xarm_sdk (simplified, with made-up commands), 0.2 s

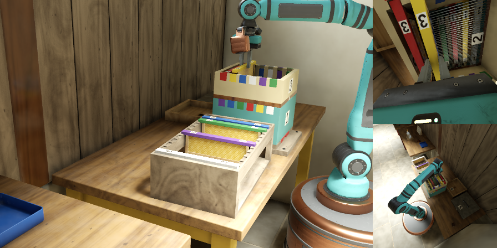R 566 27 312, 0 0 -100, -93 38 0, 19. Camera 674 1708 609, 7 -94 -32, -100 -9 3
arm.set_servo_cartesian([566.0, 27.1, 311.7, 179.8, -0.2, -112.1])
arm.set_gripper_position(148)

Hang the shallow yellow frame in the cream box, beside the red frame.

arm.set_servo_cartesian([565.8, 26.5, 306.6, 179.8, -0.1, -112.1])
arm.set_gripper_position(1)
